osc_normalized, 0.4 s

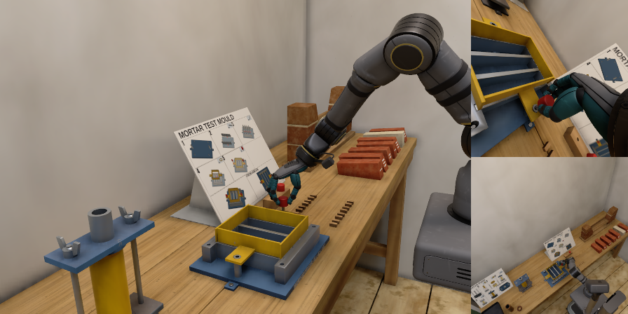R 508 20 96, 3 5 -100, 91 42 5, 17, tips 15 27 102, 20 56 105, 4 57 104. Base. Camera 113 914 508, 49 -82 -29, -86 -50 -4

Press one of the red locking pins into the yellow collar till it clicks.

[-0.001, 0.002, -0.018, 0.000, 0.000, 0.000, 0.95, 0.000, 0.000, 0.000, 0.000, 0.000, 0.000, 0.000, 0.000, 0.000, 0.000, 0.000, 0.000]
